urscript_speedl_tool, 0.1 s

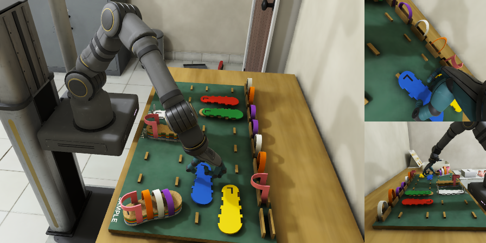R 66 611 550, -21 98 2, 97 22 -8, 30, tips 12 10 91, 13 69 92, 5 36 62. Base. Camera 650, 1 61 79, 100 -1 0

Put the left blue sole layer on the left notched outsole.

speedl(in_tool([-0.005, 0.005, 0.029, 0.00, 0.00, 0.00]), a=5)
rq_move(157)
set_thumb([0.000, 0.000, 0.000])
set_index([0.000, 0.000, 0.000])
set_middle([0.000, 0.000, 0.000])
set_base([0.000, 0.000, 0.00])
